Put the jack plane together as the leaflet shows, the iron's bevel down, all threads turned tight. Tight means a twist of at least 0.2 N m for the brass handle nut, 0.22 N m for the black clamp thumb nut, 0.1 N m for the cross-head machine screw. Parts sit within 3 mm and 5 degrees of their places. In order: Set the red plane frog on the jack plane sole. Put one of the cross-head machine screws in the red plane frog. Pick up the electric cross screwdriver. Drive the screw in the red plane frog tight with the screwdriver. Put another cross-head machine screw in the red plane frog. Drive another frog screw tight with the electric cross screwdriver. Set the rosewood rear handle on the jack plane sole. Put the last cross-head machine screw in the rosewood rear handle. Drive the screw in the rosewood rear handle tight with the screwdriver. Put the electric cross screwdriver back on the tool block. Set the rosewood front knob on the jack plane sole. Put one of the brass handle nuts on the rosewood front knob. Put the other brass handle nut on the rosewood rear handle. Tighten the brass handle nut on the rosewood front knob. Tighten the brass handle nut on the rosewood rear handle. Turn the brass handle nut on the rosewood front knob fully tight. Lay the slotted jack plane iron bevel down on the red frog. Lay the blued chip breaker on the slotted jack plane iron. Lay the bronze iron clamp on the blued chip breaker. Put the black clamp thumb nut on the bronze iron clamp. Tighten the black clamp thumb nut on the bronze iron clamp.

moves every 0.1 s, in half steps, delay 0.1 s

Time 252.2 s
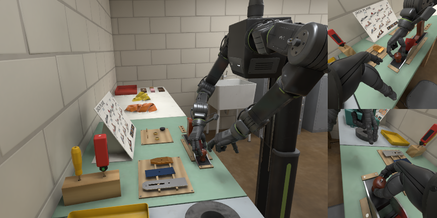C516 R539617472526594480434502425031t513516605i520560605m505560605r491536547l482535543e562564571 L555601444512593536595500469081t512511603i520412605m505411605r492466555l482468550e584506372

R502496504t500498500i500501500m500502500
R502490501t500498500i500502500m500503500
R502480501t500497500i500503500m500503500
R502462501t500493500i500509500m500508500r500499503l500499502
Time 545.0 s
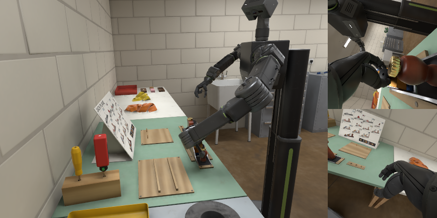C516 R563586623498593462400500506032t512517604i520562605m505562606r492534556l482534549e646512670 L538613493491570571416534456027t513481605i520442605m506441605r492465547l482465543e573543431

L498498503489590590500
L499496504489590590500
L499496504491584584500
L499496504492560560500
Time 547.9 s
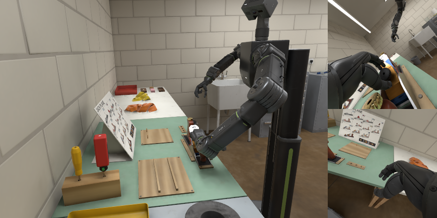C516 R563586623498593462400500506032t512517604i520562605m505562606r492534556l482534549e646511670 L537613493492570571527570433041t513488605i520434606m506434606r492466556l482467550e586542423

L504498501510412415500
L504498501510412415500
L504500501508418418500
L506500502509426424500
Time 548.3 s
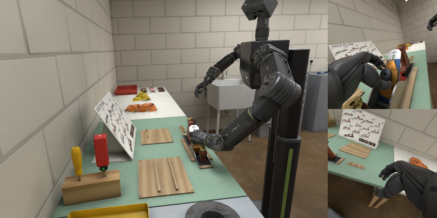C516 R563586623498593462400500506032t512517604i520562605m505562606r492534556l482534549e646511670 L537613493491570571581546465041t513488605i520434606m506434606r492466556l482467550e593537419

L508498503508432428500
L508498503508436432500
L508498503508436432500t500499500i500502500m499502500
L508500503507448444500t500495500i500506500m499506500
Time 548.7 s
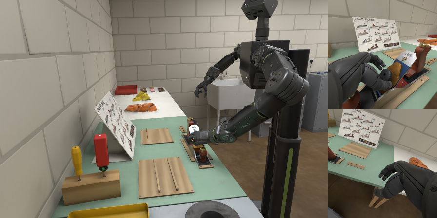C516 R563586623498593462400500506032t512517604i520562605m505562606r492534556l482534549e646511670 L537612493491570571599511502041t513488605i520434606m506434606r492466556l482467550e595534418

L507502500504464459500
L506502499501480477500t500495500i499506500m500506500
Lt500495500i500504500m500504500
L503498499498510511500t500495500m500501500
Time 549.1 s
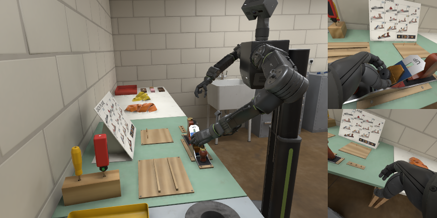C516 R563586623498593462400500506032t512517604i520562605m505562606r492534556l482534549e646511670 L538613493492570571597489522030t513483605i520440606m505440606r492466556l482467550e594533418

L503498499496532534500t500496499i500502499m500503498e499504502
L503498499495550553500t500491498i499505499m500506498r500500498l500499499
L501500498494560561500t500487496i499507498m500508497l500500498
L503502499493564563500m500506498r500500497l501500498
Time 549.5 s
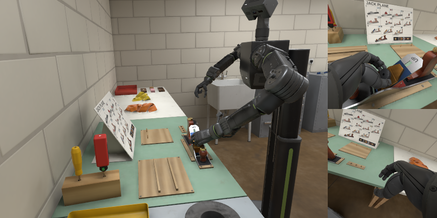C516 R563586623498593462400500506032t512517604i520562605m505562606r492534556l482534549e646512670 L537612494491570571600507506028t514483605i520443605m505442605r492466555l482467549e594534418

L504502498491568566500t499484496m500506498l501500498
L504502498491576574500t498485497r500500498l501500498
L504502498490584581500r500500498l500500498
L504502498490590585500r500500498l500500498
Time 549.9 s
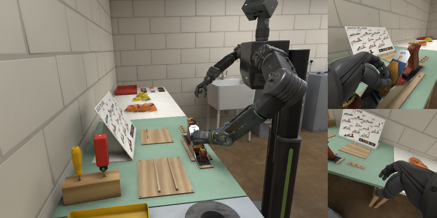C516 R564586623498593462400500506032t512517604i520562605m505562606r492534556l482534549e646512670 L537612494490570570585542470027t515483604i520443605m505443605r492466552l483467547e592538420

L504504498490592585500
L502504497489590587500r500500498l500500498
L501502498489590587500
L501502498489590587500e446520533
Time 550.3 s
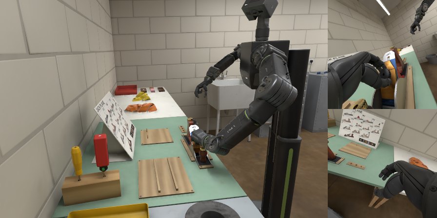C516 R563586623498593462400500506032t512517604i520562605m505562606r492534556l482534549e646512670 L538613494491570571534569436027t515482605i520443605m505442605r492466550l482467544e586543423

L498502499488590589500t497486497i499507499r500499498l500499499
L498502499488590589500
L498500499489590590500
L498500499490590588500e450492526
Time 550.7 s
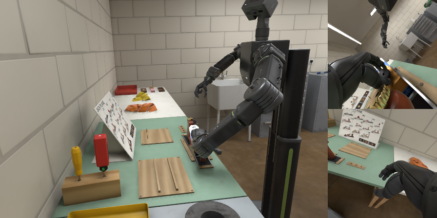C516 R563586623498593462400500506032t512517604i520562605m505562606r492534556l482534549e646511670 L538613493492571570466565431027t514481605i520442605m505441605r492466548l482466543e578545428

L497500501490590588500
L497498501490590588500m500508498r499499499l500499500
L497498501489590590500
L499498502489590590500
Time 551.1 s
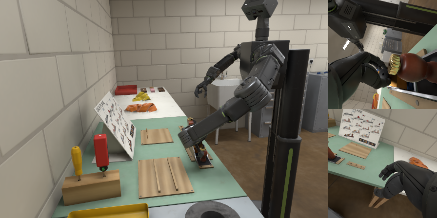C516 R563586623498593462400500506032t512517604i520562605m505562606r492534556l482534549e646512670 L538613493492570571414532459027t514481605i520442605m505441605r492465548l482466543e572542431

L498498503489588590500
L498496503490588588500t498487497i499506498m500507498r500499499
L498496503492580579500t498488497
L499496504494556554500
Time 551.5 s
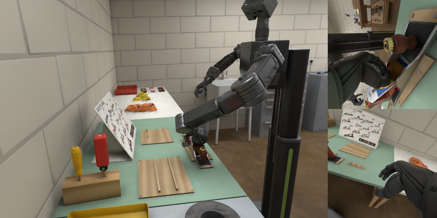C516 R563586623498593462400500506032t512517604i520562605m505562606r492534556l482534549e646511670 L538613493492571570401484505027t513481605i520443605m505441605r491464547l482465543e571538430

Lt498487497
Li499507499
Lt498486497
hold
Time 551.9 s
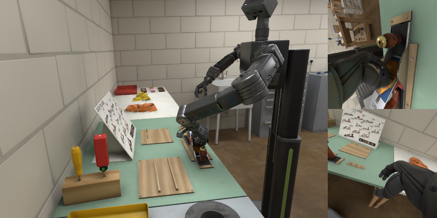C516 R563586622498593462400500506032t512517604i520562605m505562606r492534556l482534549e646511670 L538613493492571570408468523027t513481605i521442605m505441605r491464547l482465543e571537430

Lt498488497i499506498
L502496504501502503500t499495499i499502499m500503499
L502496504500506507500t500501500i500499500m500499500
Lt500501500i500499500
L501498503t499502500i500498500m500498500
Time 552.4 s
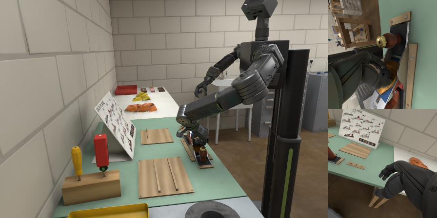C516 R563586623498593462400500506032t512517604i520562605m505562606r492534556l482534549e646511670 L538613493492571570409466524029t514482605i521441605m505440606r491464547l482465543e571537430

L502498501504480481500t499502500i500498500m500498500
L502500501506452453500t499505500i500496500m500496500r500500501
L503500499508428428500i500494500m500495500l500501503
L503500499509418416500i499496500r500502505
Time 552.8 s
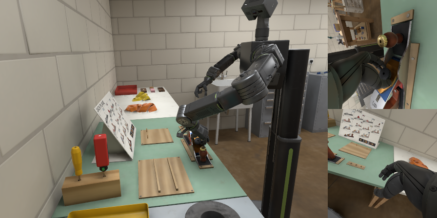C516 R563586623498593462400500506032t512517604i520562605m505562606r492534556l482534549e646511670 L537613494492571570403477512036t513486605i521437605m505437606r491464547l482465543e571539431

L501500498510414415500t500501500m500498500r500501503l500502505
L501498498511412413500r500502505
L503500499511412413500r500501504l500500502e518520495
L503500499511412413500r500501504l501500501
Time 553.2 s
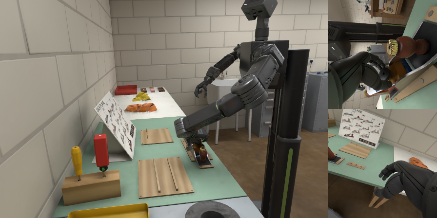C516 R563586623498593462400500506032t512517604i520562605m505562606r492534556l482534549e646511670 L538613493492571570409524466041t513488605i520434605m505434606r491466552l481467548e572543431

L503500499511412413500r500500502l501500501
L501498498510412412500r500500501
L504500498510412412500l500500501
L504500498511412413500
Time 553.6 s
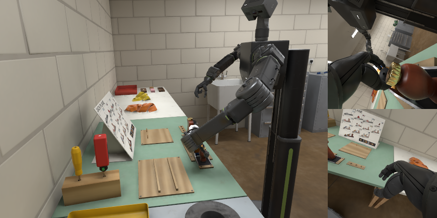C516 R563586623498593462400500506032t512517604i520562605m505562606r492534556l482534549e647512670 L538613494493571570456561434041t513488605i520434605m505434606r491466555l482467549e578544428

L504500498510412415500
L503498499510412415500
L503498499510412412500
L504498501510412412500
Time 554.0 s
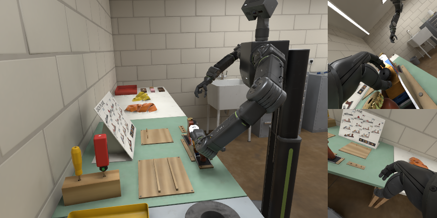C516 R563586623498593462400500506032t512517604i520562605m505562606r492534556l482534549e646512670 L537613494492570571523570432041t513488605i520434605m505434606r491466555l482467550e586542423

L503498499510412412500
L504498501509412414500
L506500499508416418500
L507500500509424424500
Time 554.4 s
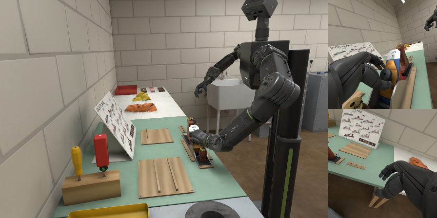C516 R563586623498593462400500506032t512517604i520562605m505562606r492534556l482534549e646512670 L537613493491570571579548462041t513488605i520434605m505434606r491466555l482467550e592538420

L509500501508430428500
L508498503509434431500
L507498505508436432500
L508500503506444441500t500495500i500505500m500506500
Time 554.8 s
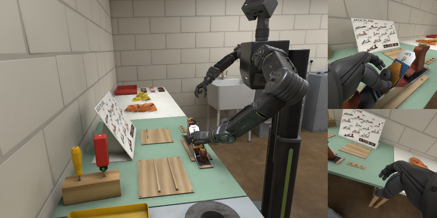C516 R563586623498593462400500506032t512517604i520562605m505562606r492534556l482534549e646512670 L537613493491570571599513500041t513488605i520434605m505434606r491466555l482467550e595535418

L508502503503460456500
L507502500502476472500t500495500i500505500m500506500
Lt500495500i500505500m500505500
L501498498500506507500t500498500i500502500m500501500
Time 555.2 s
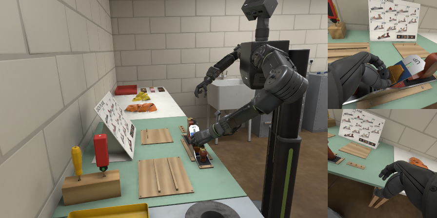C516 R563586623498593462400500506032t512517604i520562605m505562606r492534556l482534549e646512670 L538613494492571570597489522031t513483605i520440605m505439606r491466555l482467550e594534418

L501498498497528529500t500495499i500502500m500503499
L501500498495548550500t500490498i500504499m500506498r500500498l501500498
L503500499492560560500t500486496i499505498m500507497e503512502
L504502498493564563500m500505498r500500497
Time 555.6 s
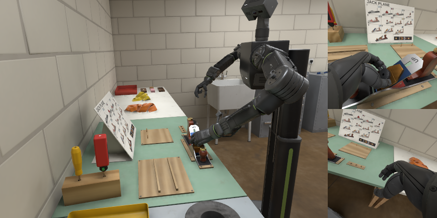C516 R563586623498593462400500506032t512517604i520562605m505562606r492534556l482534549e646512670 L537612494491570571600505508028t514482605i520442605m505441605r492466554l482467549e595535418

L504502498492568565500t499484496i499505499m500507498l501500498
L502502497492574572500t498485497r500500498
L502502497490582578500r500500498l500500498
L504502498491588584500m500505498r500500498l500500498
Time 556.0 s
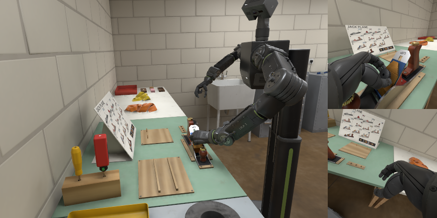C516 R564586623498593462400500506032t512517604i520562605m505562606r492534556l482534549e646512670 L537612494490570570587540471027t515482605i519443605m505443605r492467552l483467546e593538420

L504504498490590585500
L502504497489590587500t496484496r500500498l500499498e452528528
L501502498489590587500
L499502497488590589500
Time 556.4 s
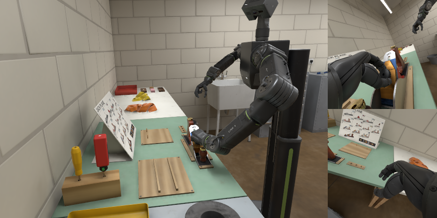C516 R563586623498593462400500506032t512517604i520562605m505562606r492534556l482534549e646512670 L538613494491570571537568437027t515481605i520442605m506441605r492467550l482466544e586542423

L498502499488590589500t496486496m500507498r500499499l500499499
L498500499489590587500
L498500499490590588500e444502532
L497498501490590588500
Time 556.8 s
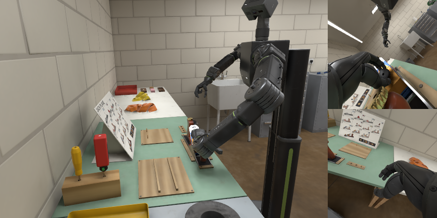C516 R563586623498593462400500506032t512517604i520562605m505562606r492534556l482534549e646512670 L538613493492570570470566431027t514481604i520442605m506441605r492466548l482465543e579545428

L497498501489590590500i500506499m499508498r500499499
L497498501489590590500
L497496501489590590500
L496496502489590590500
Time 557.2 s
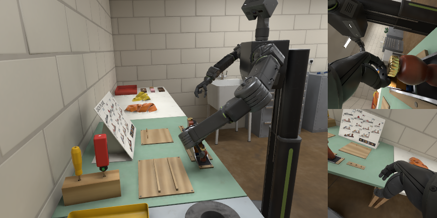C516 R563586623498593462400500506032t512517604i520562605m505562606r492534556l482534549e646511670 L538613493492570571416534457027t513481604i520442605m505441605r492465548l482465543e572543431

L498496503489590590500
L498496503489590590500
L499494504491584584500
L499494504494560559500
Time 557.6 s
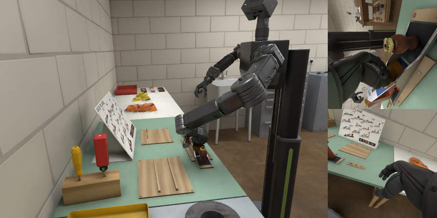C516 R563586622498593462400500506032t512517604i520562605m505562606r492534556l482534549e646511670 L538614493492571570401486503026t513481604i521443605m505441605r492465547l482465543e571539431

L501494503496534534500
hold
L502496504
hold
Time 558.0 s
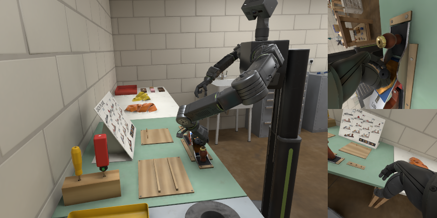C516 R563586622498593462400500506032t512517604i520562605m505562606r492534556l482534549e646511670 L537613493492571570408467523026t513481604i521442605m505441606r492465547l482465543e571537430

Lt498487497r500499499
L502496504501502503500t499494499i499503499m500504499r500499500
L502496504501506506500t500501500i500499500m500500501r500501500
L502496504500506507500m500499500r500501500
Lt499502500i500498500m500498500
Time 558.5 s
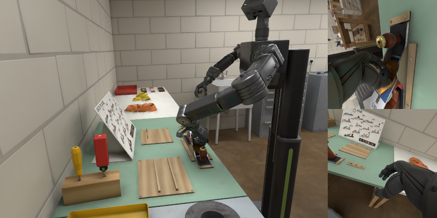C516 R563586623498593462400500506032t512517604i520562605m505562606r492534556l482534549e646511670 L537613493492571570409466524029t514482604i521441605m505440606r492465547l482465543e571537430

L503498502503484485500t499502500i500498500m500498499
L503498499505456457500t499503500i500497500m500497500
L503500499509432431500t499505500i499494500m500495500r500500503l500501502
L501500498509418416500t499503500i499495500m500496500r500501503l500501504
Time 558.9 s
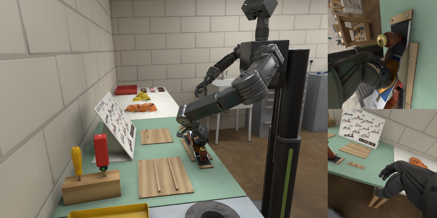C516 R563586623498593462400500506032t512517604i520562605m505562606r492534556l482534549e646511670 L538613494492571570404476513034t513484604i521438605m505437606r492465547l482465543e571539431

L501500498511412410500r500501506l501502504e502526508
L501498498511410410500l500500502
L503498499511408410500l501501502
L503498499510410412500r500500502l500500501
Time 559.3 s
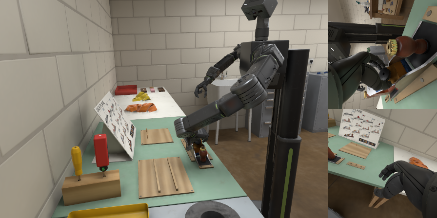C516 R563586623498593462400500506032t512517604i520562605m505562606r492534556l482534549e646511670 L538613494493571570409524466041t512487604i520434605m505434606r492467553l482467547e572543431

L503500499511410410500l500500501
L501500498511410410500r500500502l500500502
L501500498511408410500
L503498499511408410500
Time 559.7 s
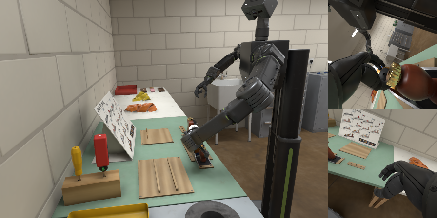C516 R563586623498593462400500506032t512517604i520562605m505562606r492534556l482534549e646511670 L538613494493571570457561434041t512487604i520434605m505434606r492467555l482467549e578545428

L504500498511408410500
L506498499511410410500i500501500m500501500
L504500498509424426500t500495500i500505500m500506500
L506500499506448449500
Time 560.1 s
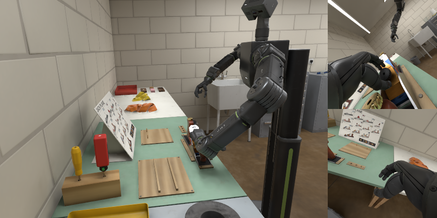C516 R563586623498593462400500506032t512517604i520562605m505562606r492534556l482534549e646512670 L538613494493571571526570433040t512487604i520434605m505434606r492466556l482467550e586542423

L504500501502470472500t500495500i500505500m500506500
Lt500496500i500506500m500505500
L502498501498512513500t500496500m500501499
L503498499497544544500t501497500i500501500m500502499
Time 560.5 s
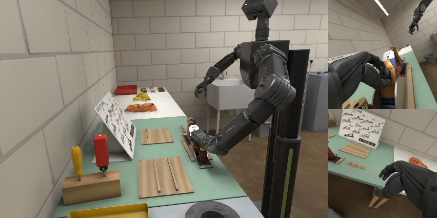C516 R563586623498593462400500506032t512517604i520562605m505562606r492534556l482534549e646512670 L538613494492571570549564441030t512482605i520440606m505440606r492466556l482467550e588541422

L503500499493570570500t501492498i499503499m500504498r500500498l500500499e456518525
L501500498491584584500t500488497i499504498m500506498l500500498
L500500500489590590500t499487497i499505499m500507498r500500497l501500498
L500500500489592590500i500505499l501500498
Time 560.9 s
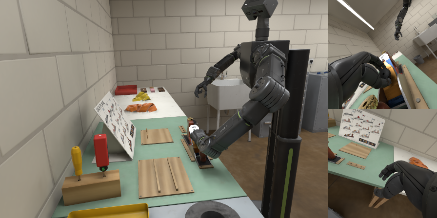C516 R563586623498593462400500506032t512517604i520562605m505562606r492534556l482534549e646512670 L538613494491570571501571430027t514481604i520441605m505441605r492466554l482467548e581544426

L500500500488592591500t498488497r500500498l501499498
L501498498488592591500r500500498l500500498
L500498500488592591500r500500498l500500498
L500498500488594591500
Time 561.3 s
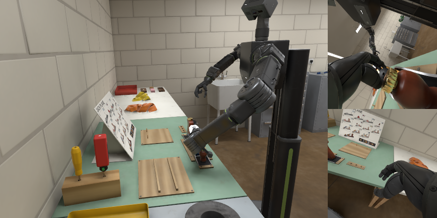C516 R563586623498593462400500506032t512517604i520562605m505562606r492534556l482534549e646511670 L538613493491570571436550442027t514481604i520441605m505441605r492467552l483467546e574544430

L500498500488594591500t498488497r500500498l500500498
L500498500488594591500
L500498500490592592500
L500498500490592592500t498488497r499499498l500499499
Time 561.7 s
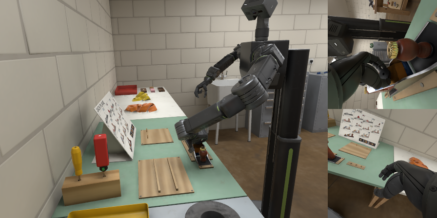C516 R563586623498593462400500506032t512517604i520562605m505562606r492534556l482534549e646511670 L538613493492570571402506483027t514481604i520442605m505441605r492467549l482467544e571541431

L500496500492576575500
L499496502493548549500
hold
Lt497490498i499503499m500506498r500499499l500499499
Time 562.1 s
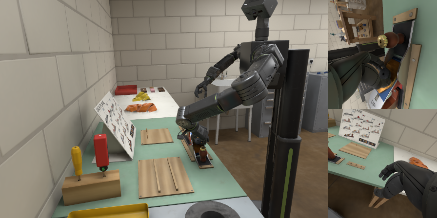C516 R563586623498593462400500506032t512517604i520562605m505562606r492534556l482534549e646511670 L537613493492570571407469521027t513481604i520441605m505440605r491466548l482466543e571538430

L502498501t497493498m500505498
hold
L502498501500502500500t498495499i500503500m500504499
L503498499499504504500t499498500i500501500m500501500
L502498501500506507500t500501500i500499500m500499500
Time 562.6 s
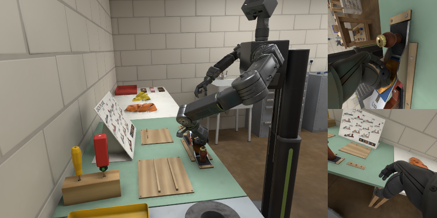C516 R563586623498593462400500506032t512517604i520562605m505562606r492534556l482534549e646511670 L537613494492571570408467523028t513481604i520440605m505440605r492465547l482465542e571538430

L503498499500506507500t500501500i500499500m500499500
L502498501501498498500t500502500i500498500m500498500
L503500499503472471500t500502500i500498500m500498500
L503500499505444443500t500505500i500495500m500496500r500500501l500500501e490512510
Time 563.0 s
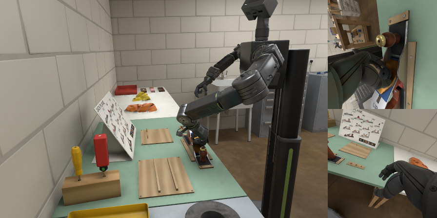C516 R563586623498593462400500506032t512517604i520562605m505562606r492534556l482534549e646511670 L537613494492570571409465524032t513483604i520438605m505438605r492465547l482465542e571538430

L503500499508422421500i500496500r500502503l500502504
L501498498511412413500t499503500r500501505l500501503
L501500498511410410500l501501505
L501498498511410410500r500500502
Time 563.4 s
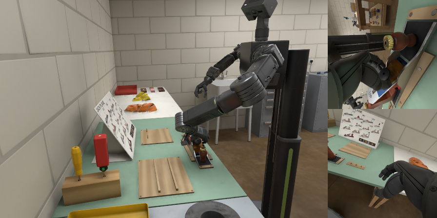C516 R563586623498593462400500506032t512517604i520562605m505562606r492534556l482534549e647512670 L538613494492571570402505484040t513487604i520434605m505434605r492466551l482466546e571541431

L501500498511410410500r500500502l501501503
L501500498510410412500l500501502
L503500499511410410500r500500502
L503500499511410410500r500500502l500500501
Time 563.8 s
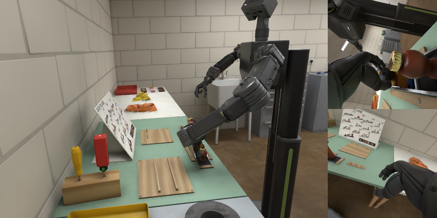C516 R563586623498593462400500506032t512517604i520562605m505562606r492534556l482534549e647512670 L538613494492571570435550443040t513487604i520434605m505434605r492466553l482467549e575545430

L504498498511408410500
L504498498511408410500
L504498498511408410500
L504500498509414416500t500497500i500504500m500503500
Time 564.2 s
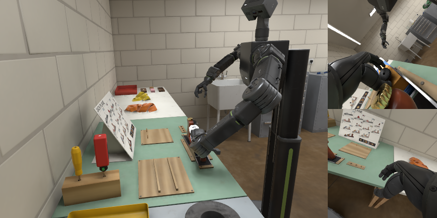C516 R563586623498593462400500506032t512517604i520562605m505562606r492534556l482534549e646512670 L538613494492571570500571429040t513487604i520434605m505434605r492466555l482467550e583544425

L504500498507436437500t500495500i500505500m500505500
L506500499506460460500i500505500m500505500
L504500501502480482500t500496500i500505500m500505500
L502500501500498500500t500496500i500504500m500504500
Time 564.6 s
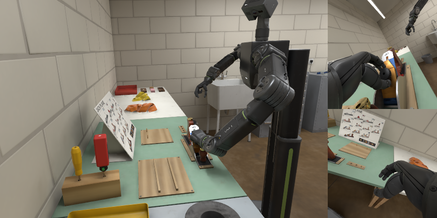C516 R563586623498593462400500506032t512517604i520562605m505562606r492534556l482534549e646512670 L538613493492570571546565440031t513483604i520439605m505439605r492466555l482467550e588541422

L502498501497528529500t500501500i500501500m500501500
L502500501495556557500t501495499i499502499m500502499e464514521
L502500501490578578500t501490498i499505499m500504498r500500498l500500498
L503500499489588587500t501486497i499506499m500506498l501500498
